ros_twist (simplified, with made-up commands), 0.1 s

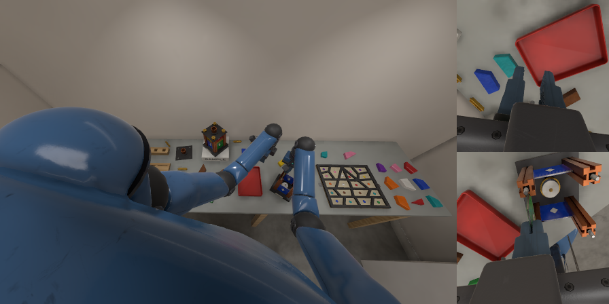R 583 -45 204, -1 0 -100, -10 -100 0, 2. L 582 95 210, 0 0 -100, -100 9 0, 23. Base. Camera 92 36 945, 48 28 -83, 51 -86 0

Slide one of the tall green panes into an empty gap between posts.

right_twist: {linear: {x: 0.001, y: -0.001, z: -0.176}, angular: {x: 0.00, y: 0.00, z: 0.00}}
right_gripper: {position: 0.000}
left_twist: {linear: {x: 0.000, y: 0.000, z: 0.000}, angular: {x: 0.00, y: 0.00, z: 0.00}}
left_gripper: {position: 0.023}
cmd_vel: {linear: {x: 0.000, y: 0.000}, angular: {z: 0.00}}
